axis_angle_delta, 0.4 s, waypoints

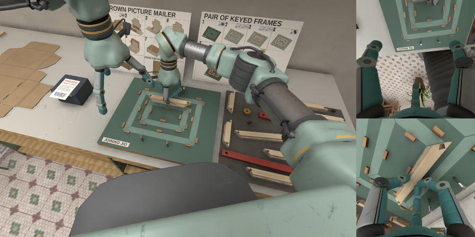R 574 -53 62, -15 6 -99, 92 -35 -16, 13, tips 0 -21 145, 4 10 141, -7 9 141. L 445 87 279, 0 0 -100, 0 -100 0, 142, tips 0 82 147, 71 -41 147, -71 -41 147. Base. Head -10 55. Camera 98 -12 604, 56 -10 -83, -17 -99 0

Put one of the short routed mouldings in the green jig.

right position: 0.0 0.0 -1.5; rotation: 0.46 0.85 0.25 1.6; gripper: 1.2; thumb: 0.0 2.9 -1.7; index: -2.0 -1.9 -2.0; middle: 2.1 -1.8 -1.8
left position: 0.0 0.0 0.0; rotation: 0.63 -0.78 -0.02 0.1
